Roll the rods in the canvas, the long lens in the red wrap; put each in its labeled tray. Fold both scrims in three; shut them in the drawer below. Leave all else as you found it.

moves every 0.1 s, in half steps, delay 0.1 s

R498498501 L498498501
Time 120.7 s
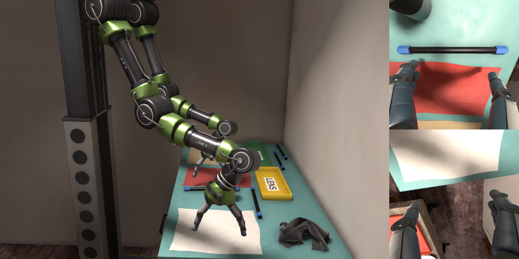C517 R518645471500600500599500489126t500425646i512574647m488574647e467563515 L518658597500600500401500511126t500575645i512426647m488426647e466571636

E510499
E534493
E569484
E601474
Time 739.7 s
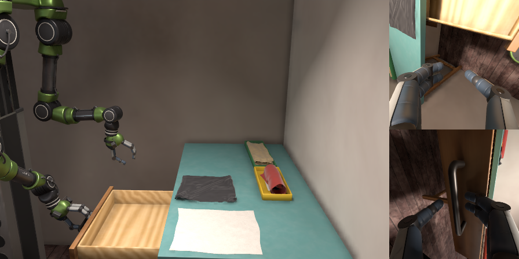C517 R383693560588547496547412497040t500471646i512528647m488528647e329589502 L419651631552586506415552491040t500529646i512472646m488472646e322593648

R468434502499502510500 L525514477499506512500
R486416501501502516500 L525516475499506512500
R502402498501502520500 L523516475499506512500
R510400497501500520500 L521516475499506512500
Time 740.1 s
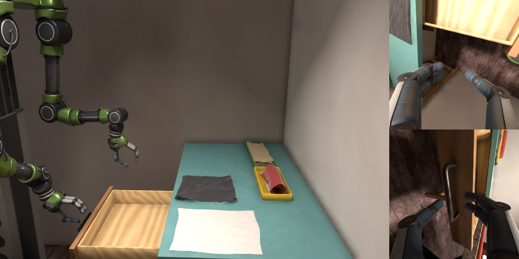C517 R378682560585553495553415497040t500471646i512528647m488528647e328585493 L423654627546589504411546493040t500529646i512472646m488472646e331594646

R518416499499500524500 L521518475499506512500
R528438498499500526500 L521520475499506510500
R544458500502502530500 L519520475499504510500
R558472499502500532500 L519520477499504510500
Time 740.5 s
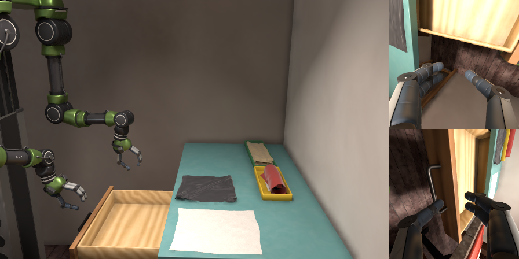C517 R381669559576565495565424497040t500471646i512528647m488528647e312583494 L427657622540592502408540496040t500529646i512472646m488472646e339595644

R578478500504500536500 L517520477499504510500
R594482497502500538500 L519522477501506510500
R606486496502500538500 L521522477501506512500
R610490494502500540500 L521522477501506512500
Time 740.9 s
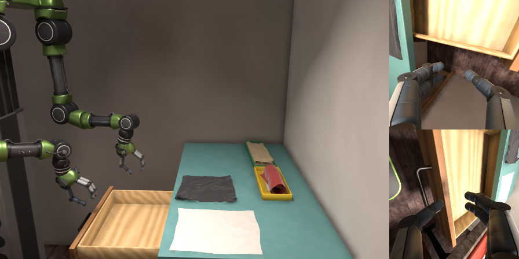C517 R394666559561579496579439495040t500471646i512528646m488528647e307589515 L430661618534594501406534499040t500529646i512472646m488472646e346595642

R606494492502500538500 L521522477499504512500
R600498492502500536500 L521524477499504512500
R592504495502500532500 L521524477501506512500
R590510497502500532500 L519524477501506512500
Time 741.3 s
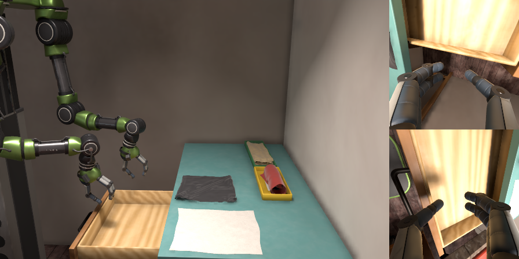C517 R411665558542591497591458495040t500471646i512528646m488528647e326594530 L434665614527596500404527501040t500529646i512472646m488472646e355594639

R590516497500500532500 L517524479501506512500
R590522497500500532500 L519524481499504512500
R576520498501500526500 L517522483499504510500
R558516499501500520500 L513516487500504508500
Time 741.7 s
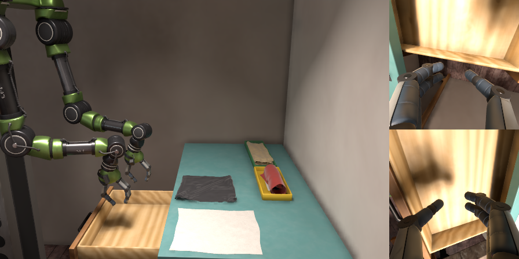C517 R426669557525597498597475495040t500471646i512528646m488528647e350594537 L437669610521598499402521504040t500529646i512472646m488472646e364592636

R534510500501500512500 L506510492500502506500
hold
R502500500
hold
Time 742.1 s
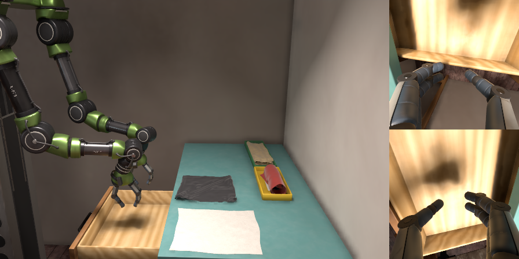C517 R432671557517598499598483495040t500471646i512528646m488528647e358592538 L438671609517599499402517506040t500529646i512472646m488472646e366591635

hold
hold
hold
hold
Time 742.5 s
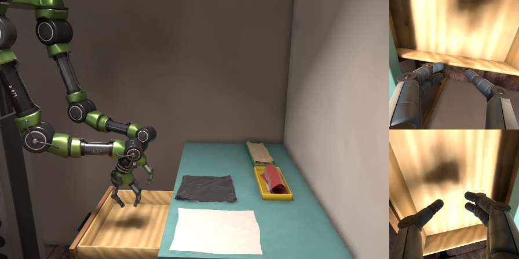C517 R432671557517598499598482495040t500471646i512528646m488528647e358592538 L438671609517599499402517505040t500529646i512472646m488472646e367591635

R498492500e502492500 L498492500e502492500
R498478500e502478500 L498476500e502478500
R498458500e502462500 L498458500e502462500
R498446500e502452500 L498446500e500452500
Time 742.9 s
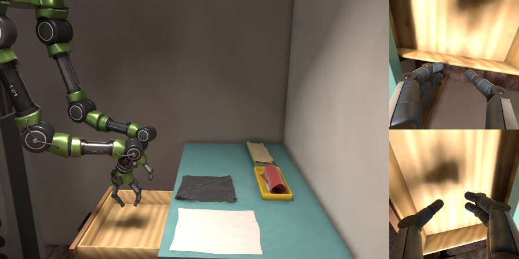C517 R432669557518598499598482495040t500471646i512528646m488528647e358589538 L438669609517599499402517505040t500529646i512472646m488472646e366588635

R498440500e502448500 L498442500e500448500
R498448500e504446500 L498448500e502446500
R498462500e506454502 L498462500e504454498
hold
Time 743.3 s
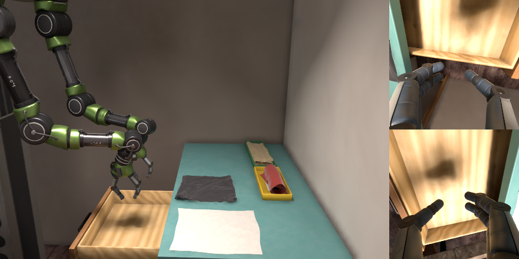C517 R432659557518598499598482495040t500471646i512528646m488528647e358581538 L438660609517599499402517505040t500529646i512472646m488472646e366580635

hold
hold
hold
B502501500
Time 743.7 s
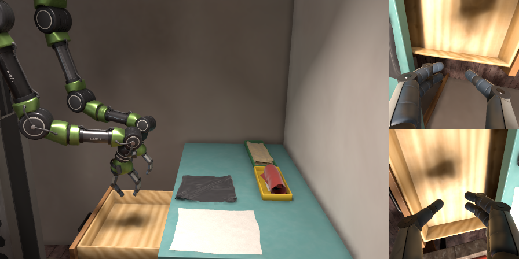C517 R432658557517598499598482495040t500471646i512528646m488528647e358579538 L438659609517599499402517505040t500529646i512472646m488472646e367578635

B508502500
B517505500
B527507500
B535510500
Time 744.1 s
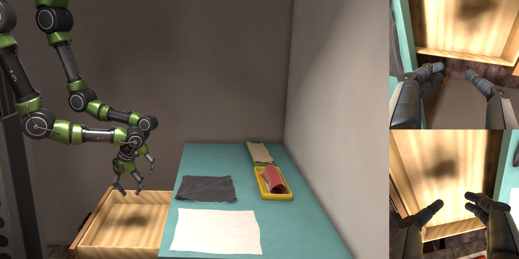C517 R438658558518598499598482495040t500471646i512528646m488528647e364579540 L444658610518598499402518506040t500529646i512472646m488472646e373578637

B543511500
B548513500
B552514500
B555516500
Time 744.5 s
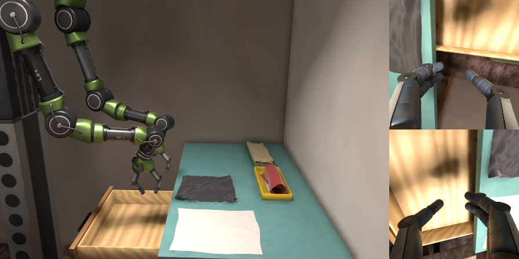C517 R459658563517598499598483495040t500471646i512528646m488528647e384579544 L465659615517599499402517505040t500529646i512472646m488472646e393578641

B557516500
B556515500
B553514500
B550514500
